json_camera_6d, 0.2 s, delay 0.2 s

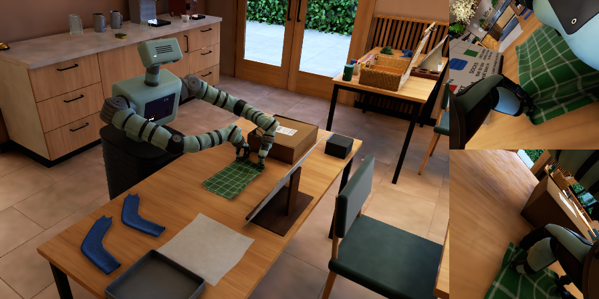R 88 42 1836, -5 88 47, 70 -31 65, 35, tips 13 16 104, 18 63 105, 3 63 105. L 179 79 1763, -2 86 50, 28 -48 83, 0, tips 13 -31 105, 17 -44 105, 3 -39 106. Base. Camera 968, 2 -87 -50
{"right": {"position": [0.088, 0.042, 1.836], "rotation": [-0.717, -0.355, 0.599, 0.695, -0.309, 0.649], "gripper": 0.035, "thumb": [0.013, 0.016, 0.104], "index": [0.018, 0.063, 0.105], "middle": [0.003, 0.063, 0.105]}, "left": {"position": [0.179, 0.079, 1.763], "rotation": [-0.959, -0.160, 0.233, 0.282, -0.476, 0.833], "gripper": 0.000, "thumb": [0.013, -0.031, 0.105], "index": [0.017, -0.044, 0.105], "middle": [0.003, -0.039, 0.106]}, "base": [0.000, 0.000, 0.000]}

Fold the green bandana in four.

{"right": {"position": [0.088, 0.045, 1.837], "rotation": [-0.718, -0.355, 0.599, 0.695, -0.310, 0.649], "gripper": 0.035, "thumb": [0.012, 0.016, 0.104], "index": [0.018, 0.063, 0.105], "middle": [0.003, 0.063, 0.105]}, "left": {"position": [0.179, 0.079, 1.763], "rotation": [-0.959, -0.160, 0.233, 0.282, -0.476, 0.833], "gripper": 0.000, "thumb": [0.018, -0.069, 0.083], "index": [0.016, -0.022, 0.092], "middle": [0.005, -0.026, 0.098]}, "base": [0.000, 0.000, 0.000]}
